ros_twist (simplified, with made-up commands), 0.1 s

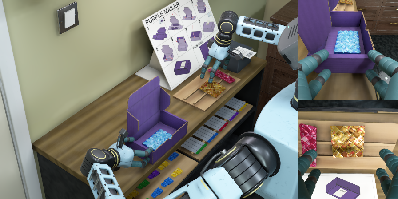R 547 -338 901, 15 2 -99, -12 99 0, 97, tips 18 -57 131, 19 57 131, -19 57 132, -19 -57 131. L 487 139 851, 8 -90 -43, -100 -9 0, 60, tips 18 38 131, 19 -38 131, -19 -38 131, -19 38 131. Base. Camera -275 907 1879, 54 -58 -61, -73 -69 1

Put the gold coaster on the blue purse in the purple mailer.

right_twist: {linear: {x: 0.000, y: 0.000, z: 0.000}, angular: {x: 0.00, y: 0.00, z: 0.00}}
right_gripper: {position: 0.098}
right_thumb: {thumb_x: 0.000, thumb_y: 0.000, thumb_z: 0.000}
right_index: {index_x: 0.000, index_y: 0.000, index_z: 0.000}
right_middle: {middle_x: 0.000, middle_y: 0.000, middle_z: 0.000}
right_ring: {ring_x: 0.000, ring_y: 0.000, ring_z: 0.000}
left_twist: {linear: {x: 0.000, y: 0.000, z: 0.000}, angular: {x: 0.00, y: 0.00, z: 0.00}}
left_gripper: {position: 0.066}
left_thumb: {thumb_x: 0.000, thumb_y: 0.000, thumb_z: 0.000}
left_index: {index_x: 0.000, index_y: 0.000, index_z: 0.000}
left_middle: {middle_x: 0.000, middle_y: 0.000, middle_z: 0.000}
left_ring: {ring_x: 0.000, ring_y: 0.000, ring_z: 0.000}
cmd_vel: {linear: {x: 0.000, y: 0.000}, angular: {z: 0.00}}
